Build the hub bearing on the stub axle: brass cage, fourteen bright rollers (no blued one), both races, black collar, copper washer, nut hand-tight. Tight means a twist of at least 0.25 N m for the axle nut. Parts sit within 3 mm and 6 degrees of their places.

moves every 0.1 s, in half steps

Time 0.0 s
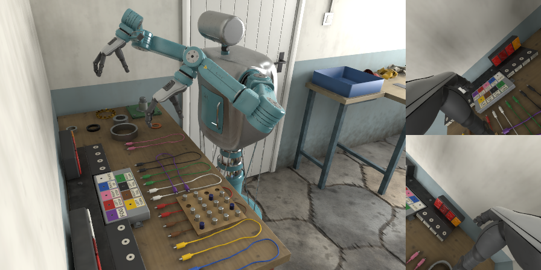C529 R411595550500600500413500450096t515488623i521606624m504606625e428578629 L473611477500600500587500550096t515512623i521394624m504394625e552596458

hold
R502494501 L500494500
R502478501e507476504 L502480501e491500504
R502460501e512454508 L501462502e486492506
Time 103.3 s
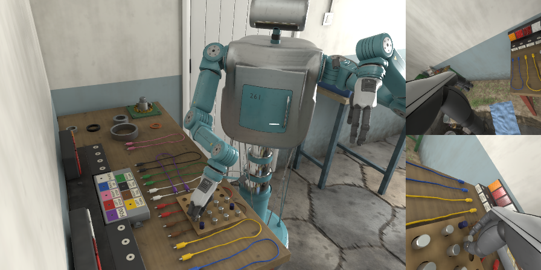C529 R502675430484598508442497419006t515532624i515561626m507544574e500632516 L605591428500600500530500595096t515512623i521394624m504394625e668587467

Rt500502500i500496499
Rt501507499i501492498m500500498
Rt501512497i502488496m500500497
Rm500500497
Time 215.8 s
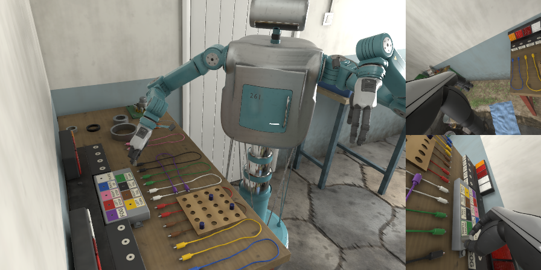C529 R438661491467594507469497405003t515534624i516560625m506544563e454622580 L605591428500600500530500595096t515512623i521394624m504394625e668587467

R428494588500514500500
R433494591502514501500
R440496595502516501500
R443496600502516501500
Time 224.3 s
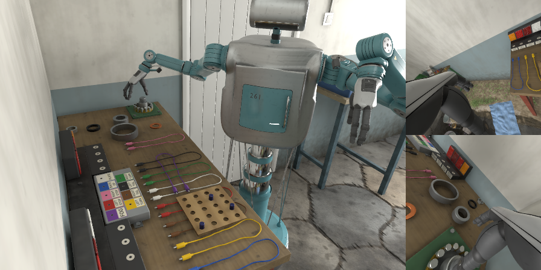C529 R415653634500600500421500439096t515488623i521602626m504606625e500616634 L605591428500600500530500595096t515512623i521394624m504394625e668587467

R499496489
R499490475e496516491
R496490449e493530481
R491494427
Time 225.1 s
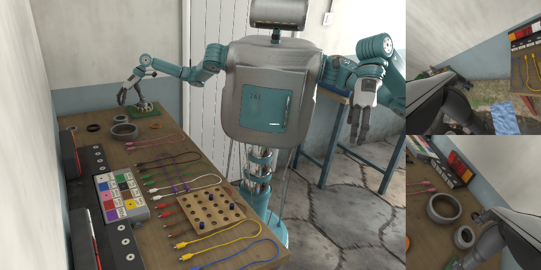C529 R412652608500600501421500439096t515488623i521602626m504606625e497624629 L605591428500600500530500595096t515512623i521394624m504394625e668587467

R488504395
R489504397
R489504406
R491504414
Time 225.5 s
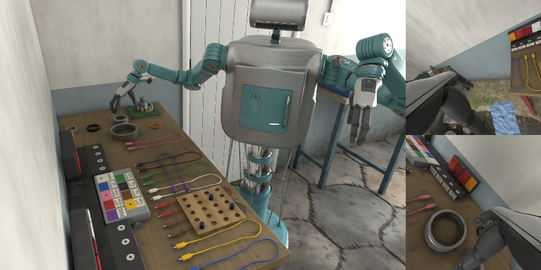C529 R409653586500600501421500439096t515488623i521602626m504606625e491626624 L605591427500600500530500595096t515512623i521394624m504394625e668587467

R493502438
R496500462
R499500483
hold
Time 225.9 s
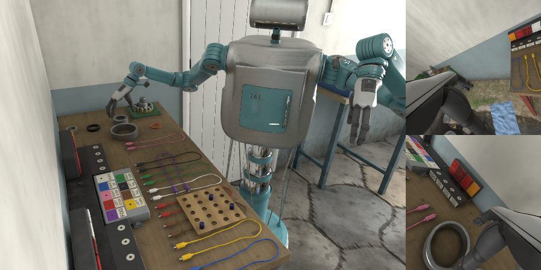C529 R408653576500600500421500439096t515488623i521602626m504606625e487627622 L605591428500600500530500595096t515512623i521394624m504394625e668587467

hold
hold
hold
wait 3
B499499496
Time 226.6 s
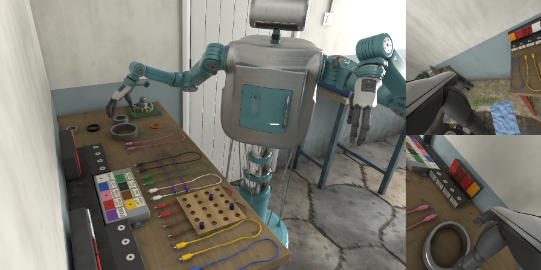C529 R408653576500600500421500439096t515488623i521602626m504606625e487627622 L605591428500600500530500595096t515512623i521394624m504394625e668587467

B497497484
B495494467
B492491452
B490489441
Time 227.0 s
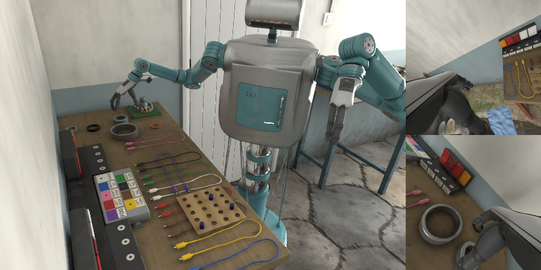C529 R408653595500600500416500447096t515488623i521602626m504606625e491627632 L591591428500600500538500592096t515512623i521394624m504394625e657587462

B489488436
B489488435
B490489439
B491491448
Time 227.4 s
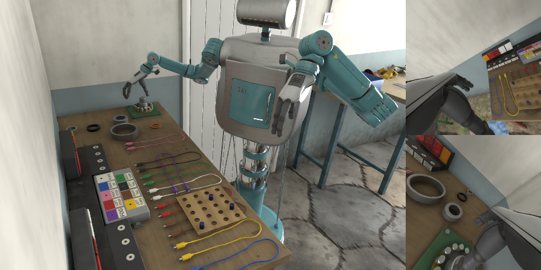C529 R415654638500600500406500466096t515488623i521602626m504606625e503627654 L558591436500600500557500582096t515512623i521394624m504394625e632587455

B493493461
B496496477
hold
hold
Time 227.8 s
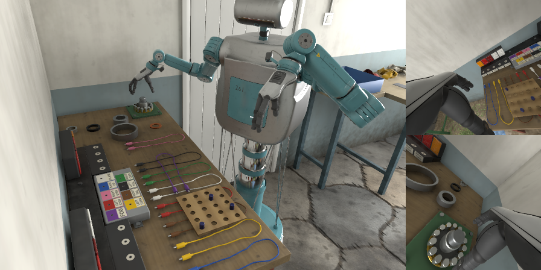C529 R419653649500600500404500472096t515488623i521602626m504606625e509627663 L549591439500600500562500578096t515512623i521394624m504394625e622587454

hold
hold
hold
hold
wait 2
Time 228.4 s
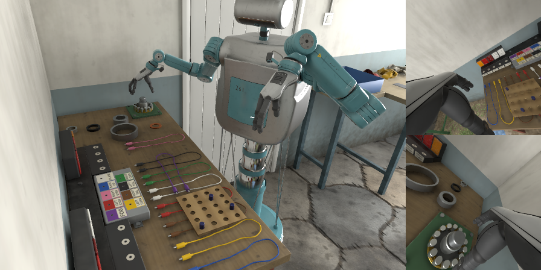C529 R419653648500600500404500471096t515488623i521602626m504606625e509627662 L550591439500600500562500579096t515512623i521394624m504394625e622587454

hold
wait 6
R496498491t500505501i501500500m500497500
R489498478i500499500m500495500
R477502456m500495500
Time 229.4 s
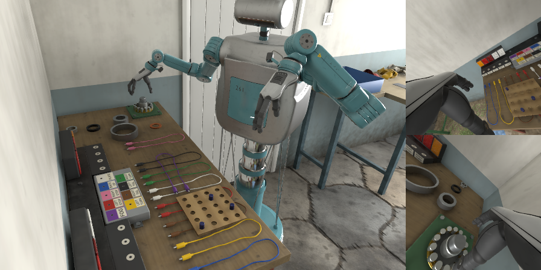C529 R417653645500600500404500471093t515492624i521598627m504603625e508627662 L550591439500600500562500579096t515512623i521394624m504394625e622587454

R468508437t500505501m500499500
R461514425t500501500i500506498m500498500
R457522417
R455528415500498500500
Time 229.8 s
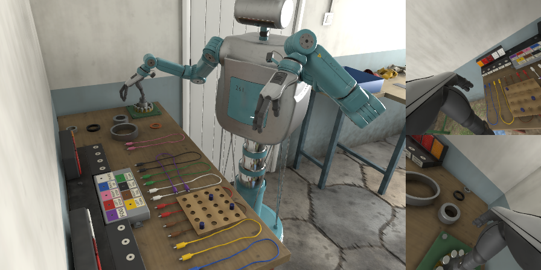C529 R409657629500600500404500471090t515494624i521598626m504600625e498629658 L550591439500600500562500579096t515512623i521394624m504394625e622587454

R458530413t500499500
R457530415
R459528418
R465526432
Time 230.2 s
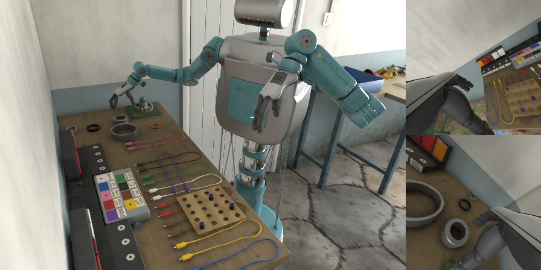C529 R400663611501600501404501471091t515493624i521599626m504600625e486630652 L549591439500600500562500579096t515512623i521394624m504394625e622587454

R475524449
R486520469
R494514486
R497508495
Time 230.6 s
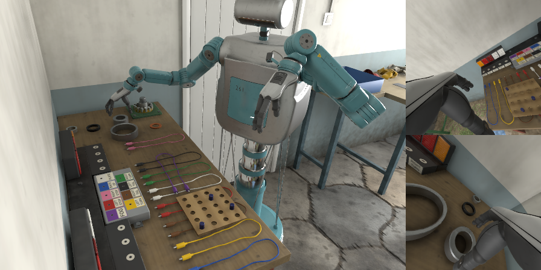C529 R397667606500600501404501471091t515493624i521599626m504600625e482631647 L549591439500600500562500579096t515512623i521394624m504394625e622587454

hold
hold
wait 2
R502506501
R502514501
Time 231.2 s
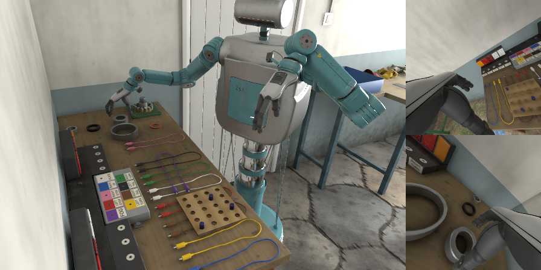C529 R397668606500600500404500470091t515493624i521599626m504600625e482631647 L550591439500600500562500579096t515512623i521394624m504394625e622587454

R500524500
R500530500
R500528500
R500520500
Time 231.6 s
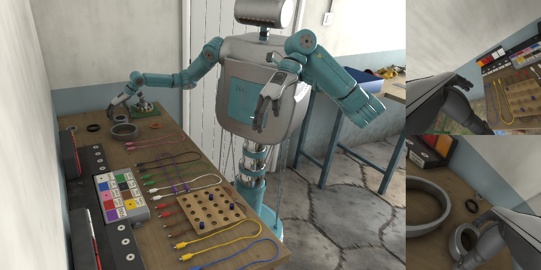C529 R397673606500600500404500471091t515493624i521599626m504600625e483633646 L549591439500600500562500579096t515512623i521394624m504394625e622587454

hold
hold
hold
Rt500506500i500501499m500495500
hold
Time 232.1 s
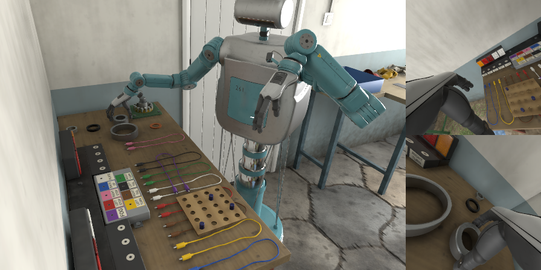C529 R397674606500600500404500471086t515496624i521597627m505598625e484633646 L550591439500600500562500579096t515512623i521394624m504394625e622587454

Rt500505500m500495500
Rt500505500m500495500
Rt500505500i501503498m500495500
Rt500505500i501504498m500495500
Rt500502500i501508498m499500500
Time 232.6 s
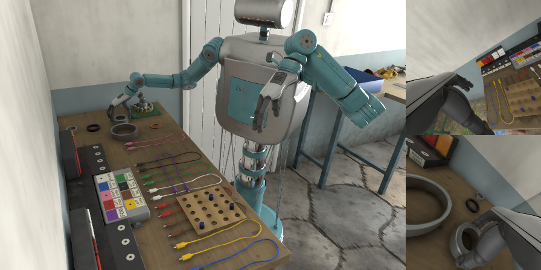C529 R397674606500600500404500471077t515502624i521596627m505593625e484633646 L549591439500600500562500579096t515512623i521394624m504394625e622587454

Rt500515500i500498500m500495500
Rt501532497i499486502m500489499
Rt503544492i499474502m500484498
Rt503541493m500482498
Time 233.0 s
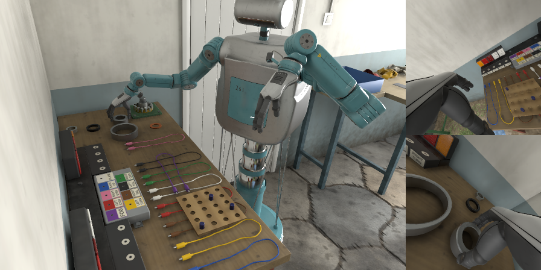C529 R397674606500600500404500470072t515507624i521594627m504593625e484633646 L550591439500600500562500579096t515512623i521394624m504394625e622587454

Rt503542491i499476500m501479497
Rt502542491
hold
hold
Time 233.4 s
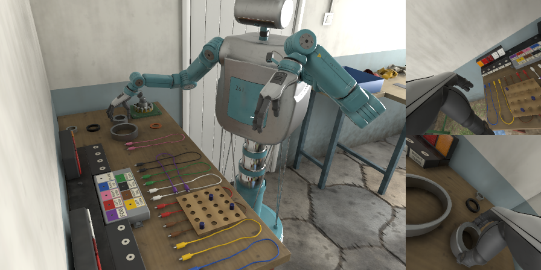C529 R397674606500600500404501471071t516507625i521593627m503593625e483633646 L549591439500600500562500579096t515512623i521394624m504394625e622587454

R500492500
R501480502
R507464512
R514450525
